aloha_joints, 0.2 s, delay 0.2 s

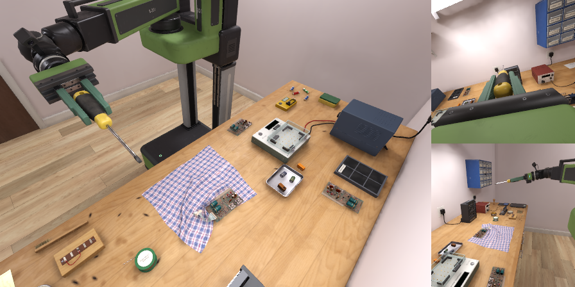R joints -26 83 76 -66 100, 580 518 388, -4 97 -23, 100 2 -7, 33. Torso joints 706. Camera 654 931 646, -51 -49 -70, -71 70 3
[-0.462, 0.083, 1.322, -1.159, 1.743, 0.30, 0.706]

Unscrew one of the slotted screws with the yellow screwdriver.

[-0.610, 0.119, 1.054, -1.244, 1.947, 0.00, 0.706]
